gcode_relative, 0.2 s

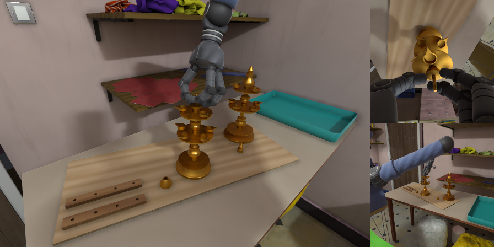R 693 -172 258, -17 38 -91, -98 -20 10, 12, tips 0 -23 160, 15 24 161, -15 0 157. Camera 282 136 478, 73 -48 -49, -55 -84 2

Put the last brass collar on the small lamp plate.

G91 G1 X0.0 Y0.0 Z0.0 A0.0 B0.0 C0.0 S17.3
M100 (thumb) 0.0 -2.0 -0.1
M100 (index) 0.0 4.2 0.0
M100 (middle) 0.0 2.7 -0.1
